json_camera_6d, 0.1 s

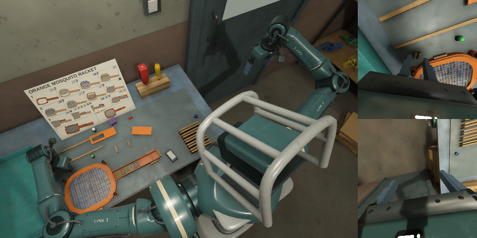R 353 -236 880, -3 45 89, -88 42 -25, 110. L -530 228 908, -3 46 89, 100 6 0, 29. Base. Camera 989, 3 -46 -89
{"right": {"position": [0.353, -0.236, 0.880], "rotation": [0.483, 0.787, -0.384, -0.875, 0.417, -0.246], "gripper": 0.110}, "left": {"position": [-0.530, 0.228, 0.908], "rotation": [0.053, -0.887, 0.459, 0.998, 0.061, 0.003], "gripper": 0.029}, "base": [0.000, 0.000, 0.000]}

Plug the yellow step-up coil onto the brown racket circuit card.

{"right": {"position": [0.353, -0.236, 0.880], "rotation": [0.483, 0.787, -0.384, -0.875, 0.417, -0.246], "gripper": 0.110}, "left": {"position": [-0.530, 0.233, 0.918], "rotation": [0.040, -0.889, 0.456, 0.999, 0.051, 0.012], "gripper": 0.029}, "base": [0.000, 0.000, 0.000]}
